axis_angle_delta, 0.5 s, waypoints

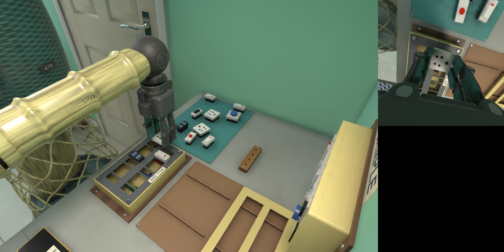R 654 -69 889, 0 0 -100, 97 -26 0, 43. Camera 924 -485 1321, -31 70 -64, 93 37 -4

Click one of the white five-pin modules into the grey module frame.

position: -0.2 -6.2 -2.3; rotation: -0.95 0.32 -0.01 0.3; gripper: 3.4
